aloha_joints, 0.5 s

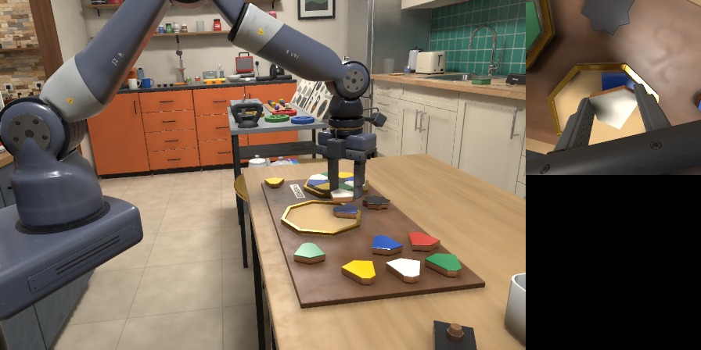R joints 54 54 65 0 61 -37, 390 -452 72, 1 0 -100, -29 -96 0, 48. Torso joints 492. Base. Camera -330 -664 348, 83 47 -30, 48 -88 -5
[0.941, 0.945, 1.129, 0.005, 1.061, -0.644, 0.43, 0.492, 0.000, 0.000, 0.000]

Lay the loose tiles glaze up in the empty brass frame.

[0.860, 0.800, 1.469, 0.004, 0.873, -0.295, 0.35, 0.492, 0.000, 0.000, 0.000]
